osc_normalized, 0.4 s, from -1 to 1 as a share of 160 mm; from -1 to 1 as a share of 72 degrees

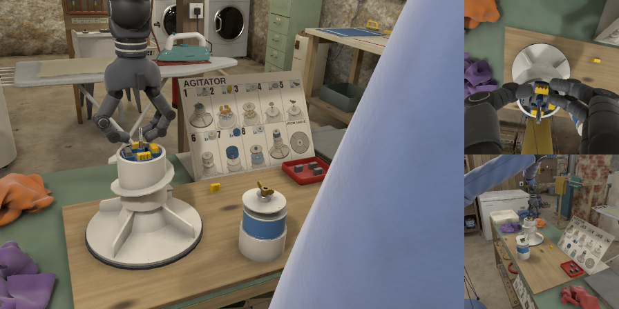R 767 -117 227, 0 1 -100, -14 -99 -1, 26, tips 0 -26 159, 15 23 160, -15 24 161. Camera 64 217 576, 68 -58 -44, -63 -77 5

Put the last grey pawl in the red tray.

[-0.019, 0.021, 0.309, 0.002, 0.000, -0.134, 0.66, 0.000, 0.000, 0.000, 0.000, 0.000, 0.000, 0.000, 0.000, 0.000]
